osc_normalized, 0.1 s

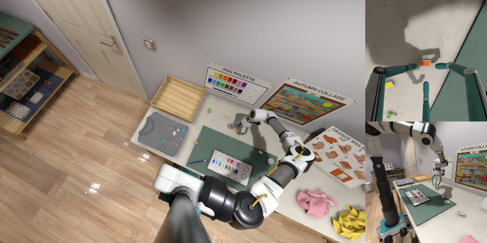R 568 -219 841, -4 13 -99, -97 25 7, 51, tips 0 -32 200, 28 16 199, -28 16 199. Base. Camera 27 13 2039, 33 15 -93, 40 -92 -1

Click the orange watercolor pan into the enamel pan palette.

[0.001, 0.003, -0.034, 0.000, 0.000, -0.014, 0.50, 0.000, 0.012, -0.006, -0.012, -0.012, -0.006, 0.019, -0.013, -0.006, 0.000, 0.000, 0.000]
